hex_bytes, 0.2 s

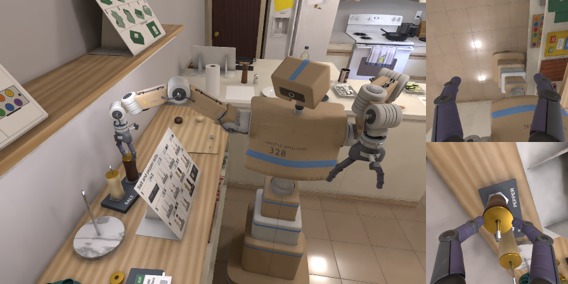R -393 730 958, 0 100 0, 80 0 -60, 48, tips 0 -30 146, 0 34 146. L 454 559 607, 0 100 0, -98 0 21, 126, tips 0 75 146, 0 -74 147. Base. Camera 902, 0 56 83, 100 -1 0

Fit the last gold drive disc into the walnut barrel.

803800817800800800BD68008008008008008007FE7FB800800800800000800800800800800800800800800
